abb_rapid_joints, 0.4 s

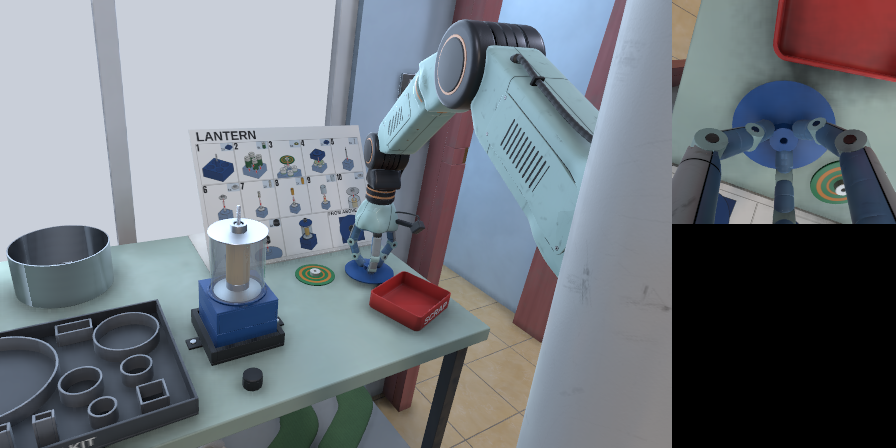R joints 14 54 70 1 51 -107, 598 -151 27, -1 0 -100, -5 100 0, 21, tips 0 -19 146, 16 9 146, -16 10 146. Torso joints 309. Camera -107 358 503, 79 -46 -41, -46 -88 10
MoveAbsJ [13.8,53.8,70.4,1.3,51.3,-107.2], vmax, fine, tool0;
g_MoveTo 21.5;
Set_thumb [0.0,-19.2,146.0];
Set_index [15.6,8.9,146.3];
Set_middle [-16.4,9.8,146.0];
Set_torso [308.8];

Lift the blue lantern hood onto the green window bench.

MoveAbsJ [13.7,54.3,70.7,1.2,50.3,-107.1], vmax, fine, tool0;
g_MoveTo 26.7;
Set_thumb [0.0,-22.7,146.1];
Set_index [18.9,11.1,146.5];
Set_middle [-19.7,11.8,146.1];
